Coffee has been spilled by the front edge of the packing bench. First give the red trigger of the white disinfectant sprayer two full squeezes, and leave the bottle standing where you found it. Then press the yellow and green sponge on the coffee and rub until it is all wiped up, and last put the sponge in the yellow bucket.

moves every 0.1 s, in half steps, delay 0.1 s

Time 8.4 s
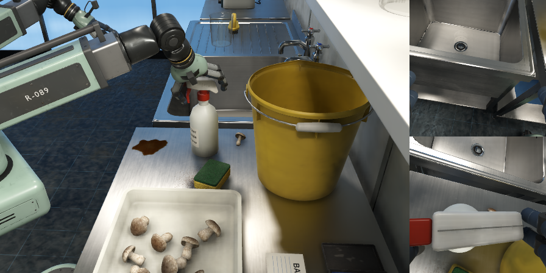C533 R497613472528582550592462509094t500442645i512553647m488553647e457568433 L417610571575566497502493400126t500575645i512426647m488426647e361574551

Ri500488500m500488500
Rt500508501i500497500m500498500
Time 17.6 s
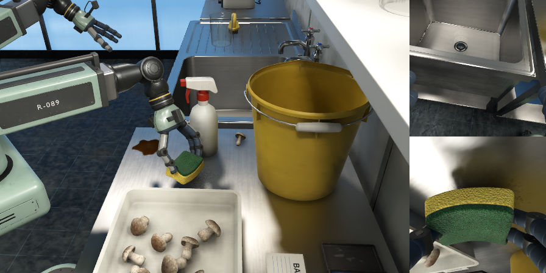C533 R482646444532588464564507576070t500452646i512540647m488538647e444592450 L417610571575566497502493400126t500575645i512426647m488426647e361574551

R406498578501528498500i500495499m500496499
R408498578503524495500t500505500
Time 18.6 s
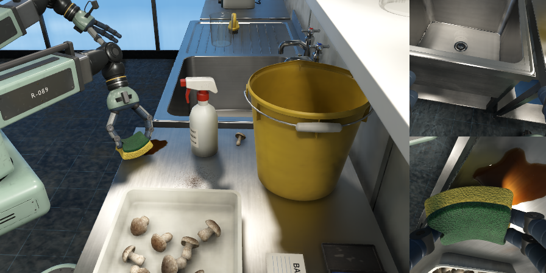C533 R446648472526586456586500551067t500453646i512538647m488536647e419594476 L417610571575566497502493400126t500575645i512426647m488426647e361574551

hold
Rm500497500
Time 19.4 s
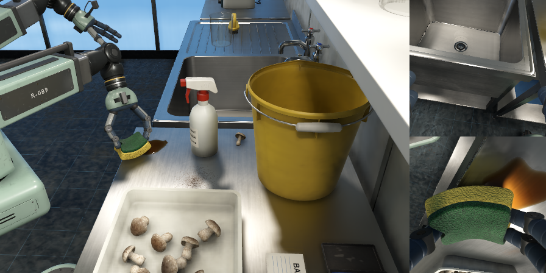C533 R446649472525587457586500551066t500454646i512538647m488536647e418594477 L417610571575566497502493400126t500575645i512426647m488426647e361574551

R501536502
R502524516
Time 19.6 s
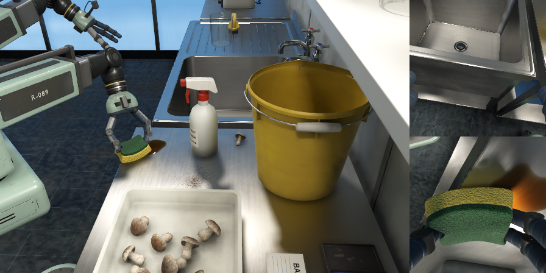C533 R446652472525586456586500550066t500453646i512538647m488536647e418597477 L417610571575566497502493400126t500575645i512426647m488426647e361574551

R503514534i500495499m500496499
R507506560
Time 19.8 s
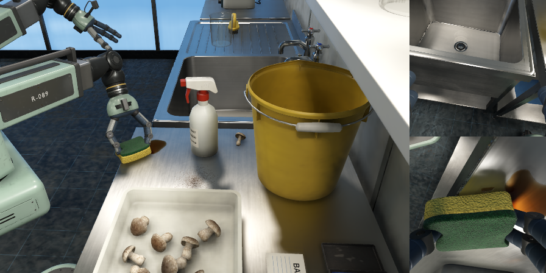C533 R446654474525586456586500550068t500453645i512538647m488537647e418599478 L417610571575566497502493400126t500575645i512426647m488426647e361574551

R510502578
R515502577
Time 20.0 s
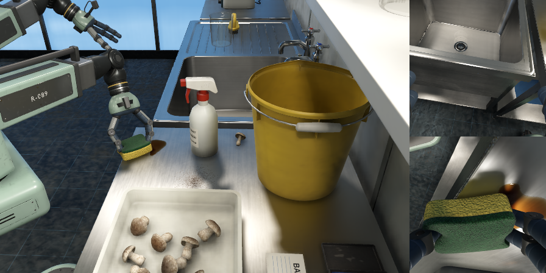C533 R446654478525586456586501550067t500452645i512536646m488537646e419599482 L417610571575566497502493400126t500575645i512426647m488426647e361574551

R521502561
R527502522
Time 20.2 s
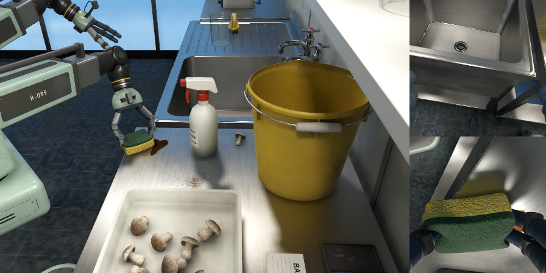C533 R447654485525586456586501550067t500452645i512536646m488537646e420599488 L417610571575566497502493400126t500575645i512426647m488426647e361574551

R531500483
R534500443
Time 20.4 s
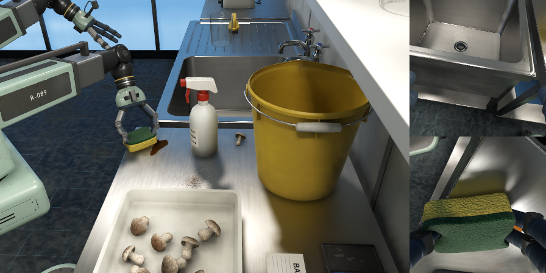C533 R449655487525586456586501550067t500452645i512536646m488536646e422599492 L417610571575566497502493400126t500575645i512426647m488426647e361574551

R534500420
R533502418
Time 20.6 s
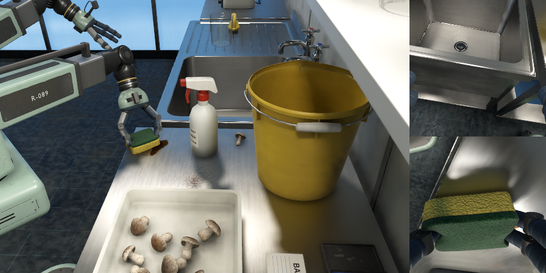C533 R452654482525587457586501550067t500452645i512537646m488537646e424599489 L417610571575566497502493400126t500575645i512426647m488426647e361574551

R533502433i500496500
R536502471
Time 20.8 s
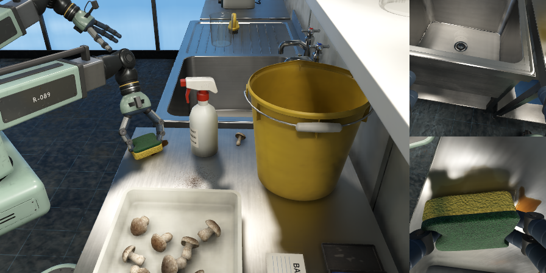C533 R455654476525587457586500550067t500452645i512537646m488537646e426599482 L417610571575566497502493400126t500575645i512426647m488426647e361574551

R540502508
R539502549
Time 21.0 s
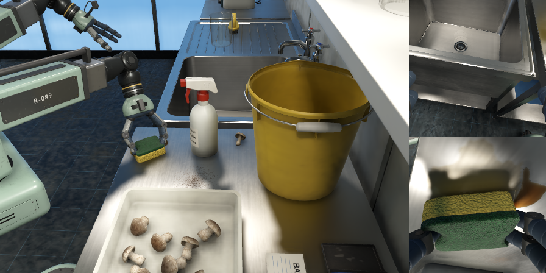C533 R457654473525587457586501550067t500452645i512537646m488537646e428599479 L417610571575566497502493400126t500575645i512426647m488426647e361574551

R535502573
R524500576
